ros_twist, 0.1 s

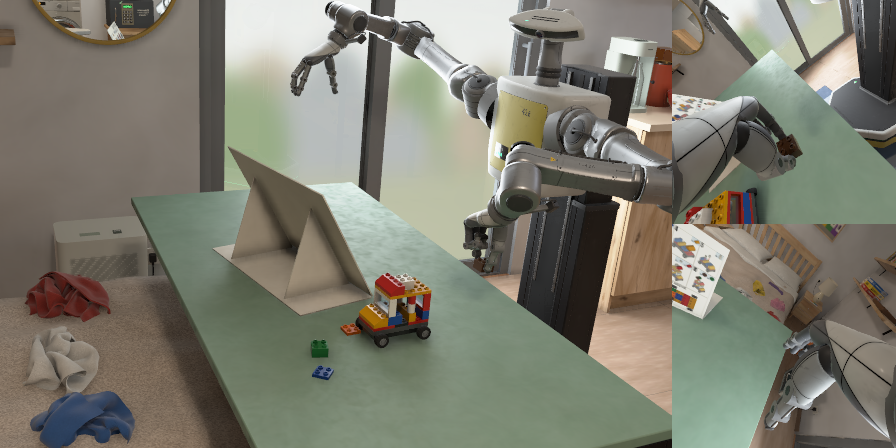R 510 -442 329, 0 0 -100, 100 0 0, 104, tips 9 -10 133, 25 112 135, 6 113 135, -11 113 131. L 446 410 122, 0 -2 -100, 1 100 -2, 12, tips 16 -32 133, 17 -73 135, 7 -48 67, -11 -46 60. Base. Camera 1350 1678 749, -38 -86 -34, -92 38 6

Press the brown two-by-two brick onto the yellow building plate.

right_twist: {linear: {x: 0.004, y: 0.000, z: -0.002}, angular: {x: 0.00, y: 0.00, z: 0.00}}
right_gripper: {position: 0.104}
right_thumb: {thumb_x: 0.000, thumb_y: 0.000, thumb_z: 0.000}
right_index: {index_x: 0.000, index_y: 0.000, index_z: 0.000}
right_middle: {middle_x: 0.000, middle_y: 0.000, middle_z: 0.000}
right_ring: {ring_x: 0.000, ring_y: 0.000, ring_z: 0.000}
left_twist: {linear: {x: 0.195, y: 0.018, z: 0.087}, angular: {x: 0.00, y: 0.11, z: 0.37}}
left_gripper: {position: 0.000}
left_thumb: {thumb_x: 0.000, thumb_y: 0.000, thumb_z: 0.000}
left_index: {index_x: 0.004, index_y: 0.010, index_z: -0.007}
left_middle: {middle_x: 0.000, middle_y: 0.000, middle_z: 0.000}
left_ring: {ring_x: 0.000, ring_y: 0.000, ring_z: 0.000}
cmd_vel: {linear: {x: 0.000, y: 0.000}, angular: {z: 0.00}}
